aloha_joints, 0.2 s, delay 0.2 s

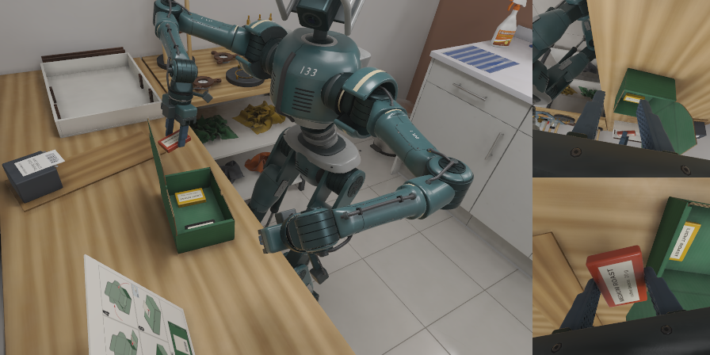R joints 110 48 -110 124 87 -77 70, 406 -176 974, 20 -2 -98, -9 100 -4, 54. L joints 93 68 -93 83 131 -91 -91, 442 322 1012, -17 -62 -77, 96 -28 1, 40. Torso joints 389. Base. Camera 827 694 1614, -53 -57 -64, -77 63 7
[1.623, 1.191, -1.617, 1.457, 2.285, -1.580, -1.587, 0.37, 1.926, 0.841, -1.923, 2.172, 1.516, -1.340, 1.228, 0.49, 0.389, 0.000, 0.000, 0.000]

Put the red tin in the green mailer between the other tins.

[1.621, 1.191, -1.617, 1.457, 2.285, -1.578, -1.588, 0.37, 1.861, 0.451, -1.887, 2.001, 1.467, -1.339, 1.639, 0.46, 0.390, 0.000, 0.000, 0.000]
